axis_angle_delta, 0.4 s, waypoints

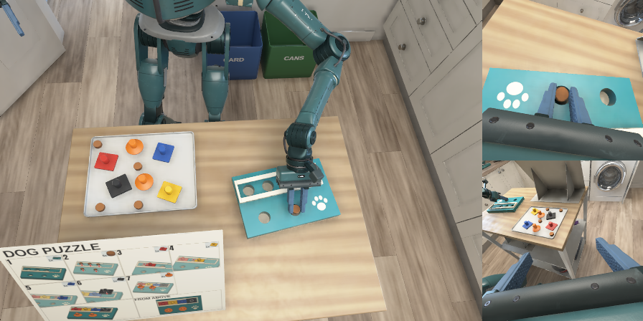R 288 -392 243, 68 53 -51, 62 -79 0, 110. L 591 427 48, 70 12 -71, 17 -98 1, 22. Base. Camera 833 237 876, -41 3 -91, -8 99 7

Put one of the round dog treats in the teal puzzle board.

left position: 0.0 0.0 0.0; gripper: 3.7
base: 0.0 0.0 0.0
